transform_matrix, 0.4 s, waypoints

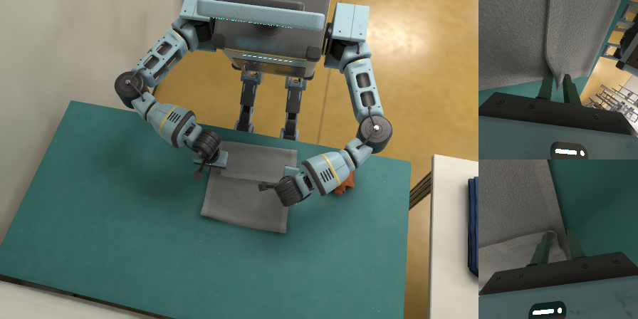R 492 -128 848, -1 0 -100, 1 -100 0, 33. L 472 143 848, -57 -1 -82, -82 0 57, 20. Base. Camera 997 128 2106, -40 -13 -91, -21 98 -4
right matrix: 1.000 0.010 -0.008 0.492 0.010 -1.000 -0.004 -0.128 -0.008 0.004 -1.000 0.848; gripper: 0.033
left matrix: 0.002 -0.824 -0.566 0.472 -1.000 0.003 -0.007 0.143 0.007 0.566 -0.824 0.848; gripper: 0.020
base: 0.000 0.000 0.000

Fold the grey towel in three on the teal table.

right matrix: 0.881 0.473 -0.009 0.539 0.473 -0.881 0.000 -0.129 -0.008 -0.004 -1.000 0.893
left matrix: 0.000 -0.939 -0.343 0.539 -1.000 0.002 -0.006 0.144 0.006 0.343 -0.939 0.888; gripper: 0.027
